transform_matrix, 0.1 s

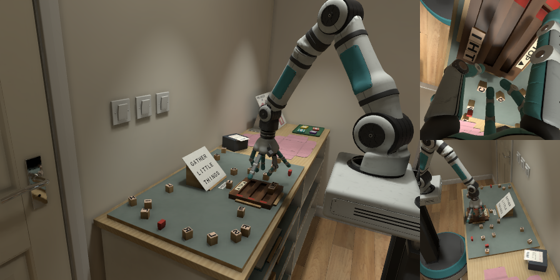R 441 -199 95, 2 -5 -100, 88 -47 4, 42, tips 0 -29 147, 112 -36 130, 17 24 147, -17 24 146, -109 -36 132. Base. Camera 122 889 566, 45 -84 -30, -88 -48 3
matrix: 0.467 0.884 0.022 0.441 0.884 -0.466 -0.051 -0.199 -0.035 0.043 -0.998 0.095; gripper: 0.042; thumb: 0.000 -0.029 0.147; index: 0.112 -0.036 0.130; middle: 0.017 0.024 0.147; ring: -0.017 0.024 0.146; little: -0.109 -0.036 0.132
base: 0.000 0.000 0.000

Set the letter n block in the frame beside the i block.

matrix: 0.765 0.643 0.037 0.469 0.644 -0.761 -0.078 -0.228 -0.022 0.084 -0.996 0.103; gripper: 0.043; index: 0.114 -0.036 0.128; middle: 0.017 0.023 0.146; little: -0.113 -0.036 0.129
